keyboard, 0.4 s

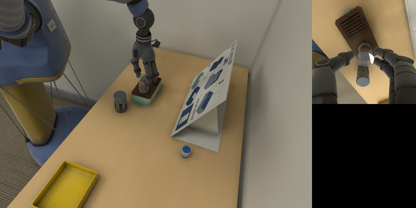R -30 570 758, 0 100 0, 63 0 -78, 51, tips 0 -37 177, 15 36 178, -15 36 178. Base. Camera 686, 3 69 72, 100 -5 0

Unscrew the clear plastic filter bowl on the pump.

> d2 w1 e41
